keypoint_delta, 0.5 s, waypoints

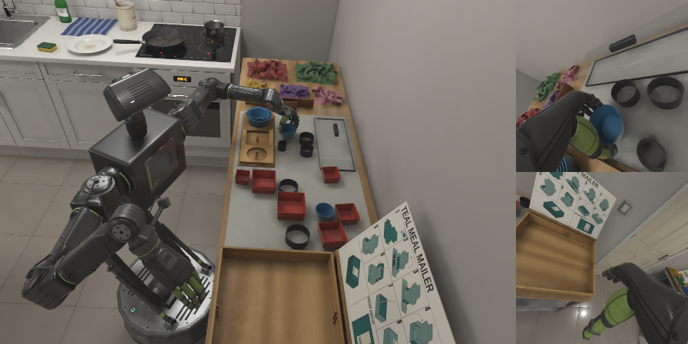R -149 831 467, 0 100 0, 90 0 -43, 96, tips 15 -12 123, 21 106 124, 4 106 125, -13 107 122, -28 104 102. L 192 1070 1433, 1 100 0, -81 1 -58, 77, tips 15 -4 124, 21 -95 126, 4 -95 125, -12 -90 121, -28 -91 108. Base. Camera 1140, 3 69 72, 100 -5 0

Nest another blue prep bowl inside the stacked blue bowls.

R499500500501500500501500500 L429434554512499506488501489t500488500i500507501m500504500r500502500l500499500 B500500500
